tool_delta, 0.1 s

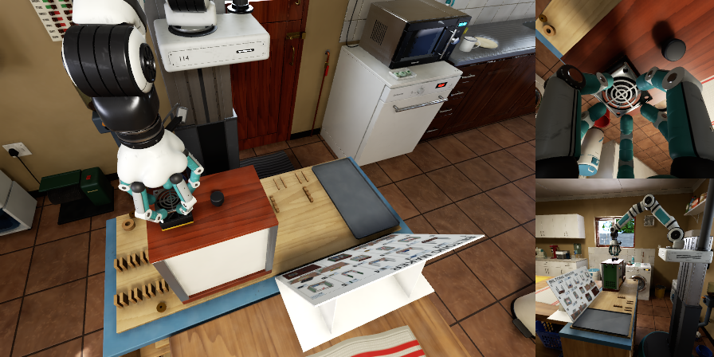R -165 391 278, 0 100 0, 34 0 -94, 49, tips 0 -36 146, 33 -10 145, 16 26 144, -16 26 144, -32 -10 145. Base. Camera 757, 3 76 65, 100 -4 0

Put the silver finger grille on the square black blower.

R499500502500500500485t500508497i490502496m498492497r502493497l510503496 B500500500
